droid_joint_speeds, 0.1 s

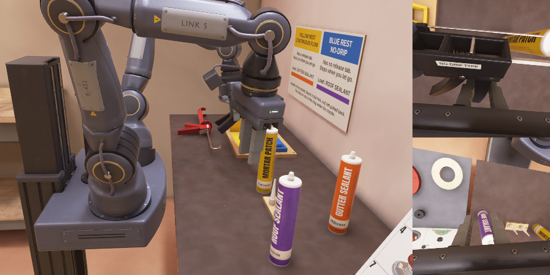R joints 4 -3 -9 94 -15 88 -26, 339 -355 307, -3 10 -99, -25 96 10, 30. L joints -2 11 16 108 -20 59 34, 410 144 221, 12 -14 -98, 11 -98 15, 24. Torso joints 538. Base. Camera 189 -927 559, 11 93 -36, 99 -10 4

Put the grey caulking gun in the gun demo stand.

[-0.25, 0.35, 0.26, 0.02, 0.01, -0.23, 0.37, 0.73, 0.34, -0.21, -0.20, 0.01, -0.04, -0.60, -0.54, 1.00, 0.000, 0.000, 0.000, 0.00]
